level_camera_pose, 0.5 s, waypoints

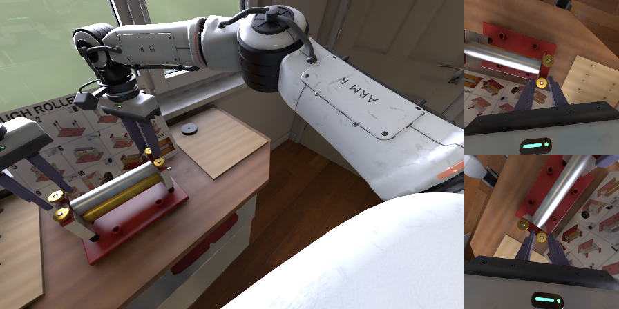R -234 345 363, 0 100 0, -93 0 36, 36. L -395 346 215, 0 100 0, -39 0 -92, 36. Head -30 45. Camera 1363, 0 71 71, 100 0 0
R442586341500600500407500536036 L401586304500600500461500408036 E500500

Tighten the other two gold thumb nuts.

R442587341500600500423500436036 L401586304500600500562500422036 E501500
